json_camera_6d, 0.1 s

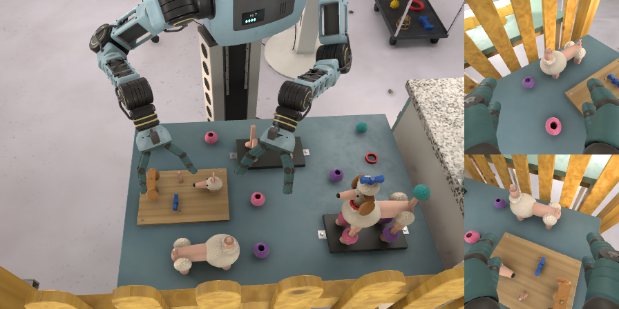R -164 58 947, 31 93 20, -90 35 -25, 112, tips 19 -66 131, 19 66 131, -19 66 131, -19 -66 131. L 81 62 942, -34 94 6, -87 -34 35, 112, tips 19 66 131, 19 -66 131, -19 -66 131, -19 66 131. Base. Camera 981, 0 -57 -82
{"right": {"position": [-0.164, 0.058, 0.947], "rotation": [0.301, 0.101, -0.948, -0.902, 0.354, -0.248], "gripper": 0.112, "thumb": [0.019, -0.066, 0.131], "index": [0.019, 0.066, 0.131], "middle": [-0.019, 0.066, 0.131], "ring": [-0.019, -0.066, 0.131]}, "left": {"position": [0.081, 0.062, 0.942], "rotation": [-0.345, -0.063, -0.936, -0.874, -0.341, 0.345], "gripper": 0.112, "thumb": [0.019, 0.066, 0.131], "index": [0.019, -0.066, 0.131], "middle": [-0.019, -0.066, 0.131], "ring": [-0.019, 0.066, 0.131]}, "base": [0.000, 0.000, 0.000]}

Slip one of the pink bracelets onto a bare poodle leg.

{"right": {"position": [-0.164, 0.058, 0.947], "rotation": [0.301, 0.101, -0.948, -0.902, 0.354, -0.248], "gripper": 0.112, "thumb": [0.019, -0.066, 0.131], "index": [0.019, 0.066, 0.131], "middle": [-0.019, 0.066, 0.131], "ring": [-0.019, -0.066, 0.131]}, "left": {"position": [0.077, 0.064, 0.969], "rotation": [-0.314, 0.078, -0.946, -0.887, -0.378, 0.264], "gripper": 0.112, "thumb": [0.019, 0.066, 0.131], "index": [0.019, -0.066, 0.131], "middle": [-0.019, -0.066, 0.131], "ring": [-0.019, 0.066, 0.131]}, "base": [0.000, 0.000, 0.000]}
